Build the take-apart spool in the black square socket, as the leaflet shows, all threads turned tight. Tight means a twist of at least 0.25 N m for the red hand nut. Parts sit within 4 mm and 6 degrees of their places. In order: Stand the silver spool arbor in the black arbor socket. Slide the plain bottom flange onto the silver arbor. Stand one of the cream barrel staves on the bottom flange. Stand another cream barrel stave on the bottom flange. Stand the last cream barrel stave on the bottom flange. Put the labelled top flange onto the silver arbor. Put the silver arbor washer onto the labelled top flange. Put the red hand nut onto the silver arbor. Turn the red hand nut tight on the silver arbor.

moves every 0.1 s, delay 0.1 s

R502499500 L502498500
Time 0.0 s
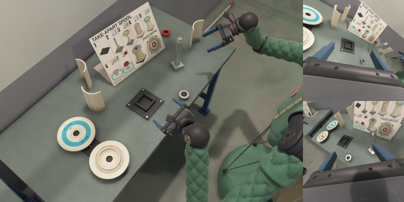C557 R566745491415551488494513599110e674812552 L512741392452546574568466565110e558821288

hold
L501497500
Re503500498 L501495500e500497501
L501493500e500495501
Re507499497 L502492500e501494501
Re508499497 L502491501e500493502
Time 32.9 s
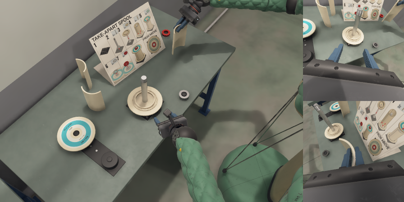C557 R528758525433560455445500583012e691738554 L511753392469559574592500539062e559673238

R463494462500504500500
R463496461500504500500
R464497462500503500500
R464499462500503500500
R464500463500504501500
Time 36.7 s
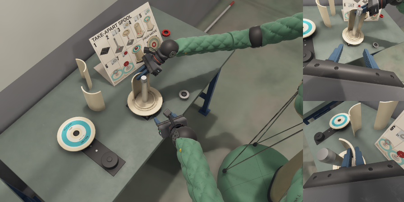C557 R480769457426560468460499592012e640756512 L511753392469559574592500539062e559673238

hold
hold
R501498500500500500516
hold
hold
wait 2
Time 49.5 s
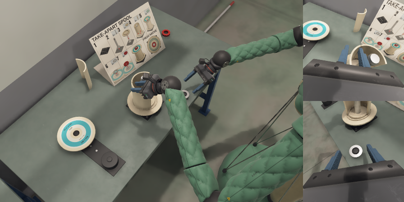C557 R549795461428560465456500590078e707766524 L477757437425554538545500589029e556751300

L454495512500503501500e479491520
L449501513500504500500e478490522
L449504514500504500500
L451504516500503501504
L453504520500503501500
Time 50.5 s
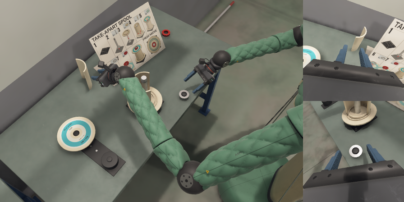C557 R549795461428560465456500590078e707767524 L427761458430554547555500583037e535741330

L469504544500503501500e484486558
L472504545500504501500e485483560
L474504545500504500500e486481562
L475504543500503500500
L481503533
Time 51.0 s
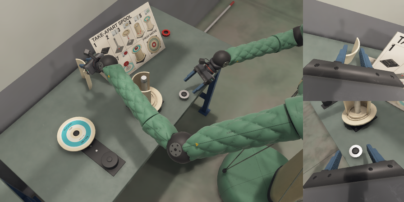C557 R549795461428560465456500590078e707767524 L411764481432553551560500580037e528733357

L489501522500501501500e492481536
L496499509e494486521
hold
hold
hold
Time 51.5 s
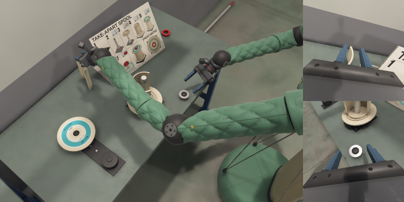C557 R549795461428560465456500590078e707766524 L406765489433553552561501579037e526728363

hold
L501499501
hold
L500501501
L497506503500501500500
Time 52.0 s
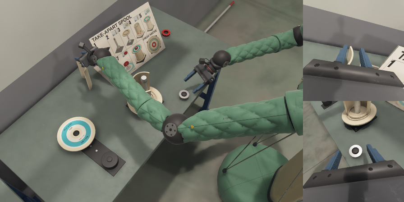C557 R549795461428560465456500590078e707766524 L406765489433553552561501579037e526728364

L495511505e494485520
L494516506501501499500e493483523
L495518504
L499519502
L502516501e500493519
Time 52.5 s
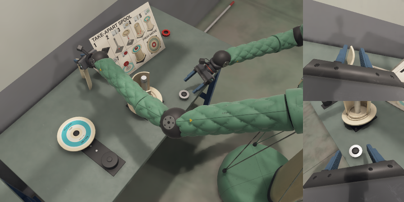C557 R549795461428560465456500590078e707766524 L402772491434553553562499578037e524724369

L502513499e498490517
L501507498e498491516
hold
L503500499
hold
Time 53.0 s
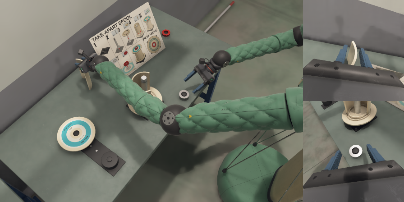C557 R549795461428560465456500590078e707766524 L402779491434553553562499578037e524723371

hold
hold
L502498500500500500463
hold
hold
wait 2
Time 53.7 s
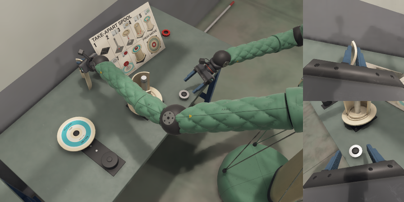C557 R549795461428560465456500590078e707766524 L402779492434553553562500578014e524723371

hold
L502489499
L503479498
L506465497
L511456497499501501500
L517449495499502501500
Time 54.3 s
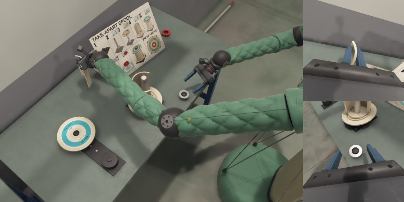C557 R549795461428560465456500590078e707766524 L404767491434553553562500578013e521721364

L523448495500503500500
L527448494500504500500e494492478
L528448493500504500500
L528447493500504500500
L528448493500504500500
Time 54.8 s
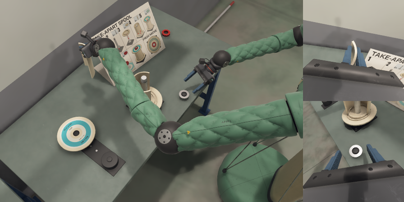C557 R549795461428560465456500590078e707766524 L416741487436553556567501575013e518717348

L531448493500504500500
L535452492500505499500
L540458490500505499500
L545463488500505500500e500496477
L550472487500506500500
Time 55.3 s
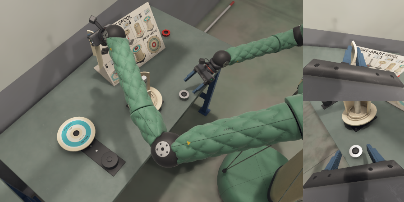C557 R549795461428560465456500590078e707766524 L434719482441553561572501570013e516711333

L554480486500506500500
L556489485500506500500
L558496485500506500500
L558499485500506499500e509507476
L558500485500506499500e509507478
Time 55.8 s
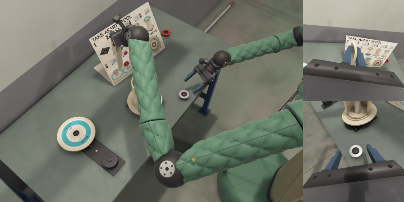C557 R549795461428560465456500590078e707766524 L459713475446553566578501563013e518711320

L559500485500506500500e509506477
L558499485500506500500e508504479
L558501485500506500500e509503479
L558503485500506500500e509504480
L556511485500506500500e511507480
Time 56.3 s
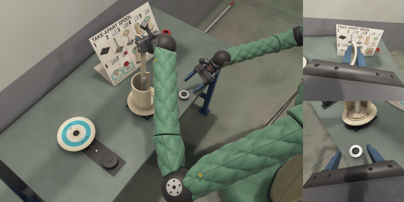C557 R549795461428560465456500590078e707766524 L491714465454552572584500554013e524713304

L552520486499507499500e513510482
L544532489499506499500e515513483
L536544491500505500500e517517485
L524551495500504500500e517520488
L515553497500504500500e516520492
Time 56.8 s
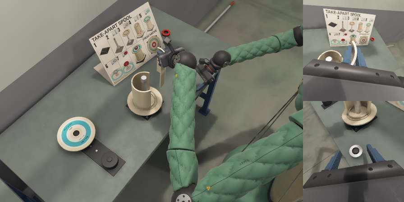C557 R549795461428560465456500590078e707766524 L511732460461553575589500546013e532720294

L511555498500504500500e515518495
L508555498500503500500e515519496
L503551498500502500500e513517498
L498547497499502500500e510513500
L487533497
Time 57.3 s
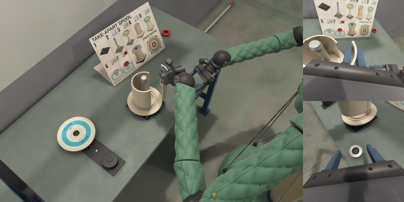C557 R549795461428560465456500590078e707766524 L513760459465553577591500541013e540729290

L479520498
L477510498
L482505498
L490501499500500500500
hold
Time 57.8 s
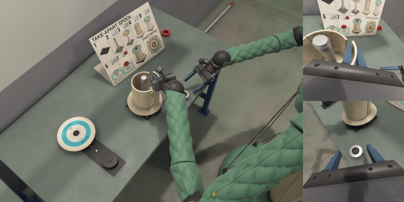C557 R549795461428560465456500590078e707766524 L504767458466553577591500541013e539728290

hold
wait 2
L501498500
L499499500
L497499500
L497499500
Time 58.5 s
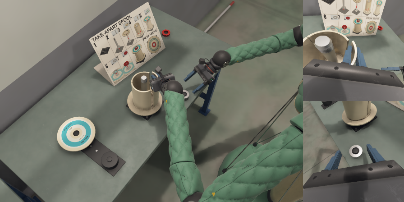C557 R549795461428560465456500590078e707766524 L502767458466553577591500541013e538727291

L496499500
L497500500500499500500
L497500500
L499501500
L499502500
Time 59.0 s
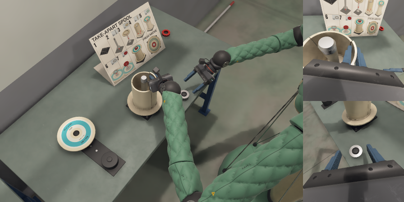C557 R549795461428560465456500590078e707766524 L500768458465553577591500541013e538727291

L501504500
L501503500
hold
L501498500
hold
hold
